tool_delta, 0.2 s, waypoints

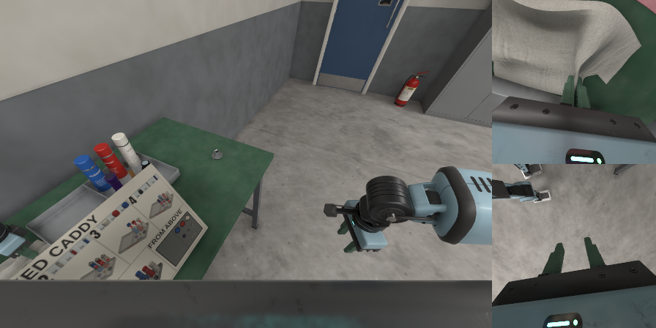R 279 518 208, 0 100 1, -1 -1 100, 39. L -689 625 206, 0 100 -1, -96 0 27, 3. Base. Head 0 46. Camera 640, 0 72 70, 100 0 0

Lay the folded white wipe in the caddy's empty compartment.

R500500500 L500500500500500500497 B500500500 E500500
